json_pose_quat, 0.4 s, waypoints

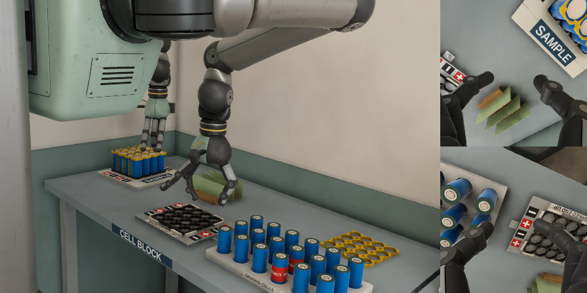R 356 -54 142, -1 2 -100, -37 93 2, 47, tips 0 -34 145, 23 102 130, 0 31 146, -23 103 129. L 548 347 156, 0 0 -100, 78 62 0, 47, tips 0 34 145, 23 -100 132, 0 -32 147, -23 -100 132. Base. Camera -371 -715 511, 73 64 -25, 67 -74 5
{"right": {"position": [0.356, -0.054, 0.142], "rotation": [0.005, 0.188, -0.982, -0.011], "gripper": 0.047, "thumb": [0.000, -0.034, 0.145], "index": [0.023, 0.102, 0.130], "middle": [0.000, 0.031, 0.146], "ring": [-0.023, 0.103, 0.129]}, "left": {"position": [0.548, 0.347, 0.156], "rotation": [0.002, 0.433, 0.901, 0.001], "gripper": 0.047, "thumb": [0.000, 0.034, 0.145], "index": [0.023, -0.100, 0.132], "middle": [0.000, -0.032, 0.147], "ring": [-0.023, -0.100, 0.132]}, "base": [0.000, 0.000, 0.000]}

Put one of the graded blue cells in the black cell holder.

{"right": {"position": [0.365, -0.090, 0.132], "rotation": [0.007, 0.315, -0.949, -0.021], "index": [0.023, 0.102, 0.129], "middle": [0.000, 0.032, 0.147]}, "left": {"rotation": [0.001, 0.435, 0.900, 0.001], "gripper": 0.046, "index": [0.023, -0.102, 0.130], "middle": [0.000, -0.031, 0.147], "ring": [-0.023, -0.102, 0.130]}}
